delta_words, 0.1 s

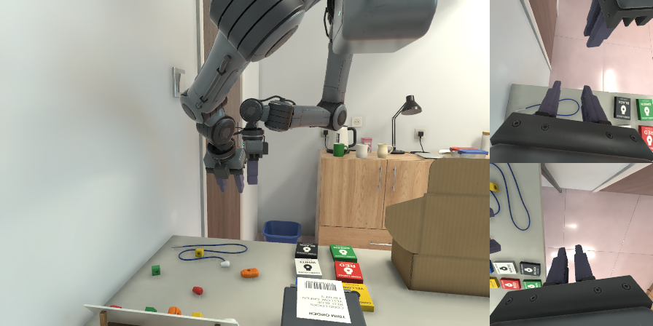R 23 224 961, 0 100 0, -9 0 100, 16. L -34 216 848, 15 81 57, 97 0 -25, 39. Base. Camera 380, 0 18 98, 100 0 0

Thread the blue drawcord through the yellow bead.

R left 1 L right 0 B523552501
